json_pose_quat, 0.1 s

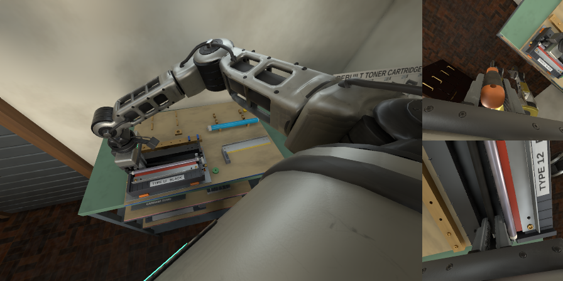R 446 -3 53, -1 -1 -100, -89 45 0, 11. L 336 249 370, 0 0 -100, 0 -100 0, 33. Base. Head -38 51. Camera 100 -46 500, 50 -38 -78, -61 -79 0
{"right": {"position": [0.446, -0.003, 0.053], "rotation": [0.005, 0.522, -0.853, 0.003], "gripper": 0.011}, "left": {"position": [0.336, 0.249, 0.370], "rotation": [0.001, -1.000, -0.002, 0.002], "gripper": 0.033}, "base": [0.000, 0.000, 0.000], "head": [-0.656, 0.894]}

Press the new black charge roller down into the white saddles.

{"right": {"position": [0.444, -0.003, 0.053], "rotation": [0.013, 0.522, -0.853, 0.006], "gripper": 0.000}, "left": {"position": [0.336, 0.249, 0.371], "gripper": 0.000}}
